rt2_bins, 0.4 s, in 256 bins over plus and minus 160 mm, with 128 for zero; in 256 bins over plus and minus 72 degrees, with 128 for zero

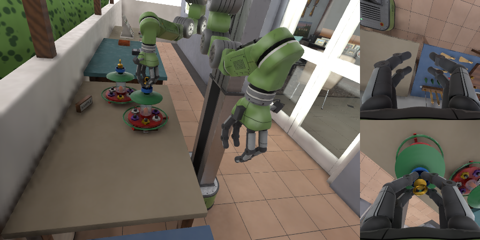R 344 132 233, 0 -1 -100, 76 -65 0, 4, tips 19 -10 146, 18 10 147, -18 11 146, -18 -10 147. L 134 655 283, 0 0 -100, -21 98 0, 36, tips 18 26 147, 18 -26 147, -18 -26 147, -18 26 147. Base. Camera 404 1004 611, -23 -81 -54, -97 19 13

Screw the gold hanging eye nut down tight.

0 128 128 128 129 128 100 254 128 132 127 128 124 127 128 125 127 128 132 127 128 128 128 128 128 128 182 128 128 128 128 128 128 128 128 128 128 128 128 128 128 128
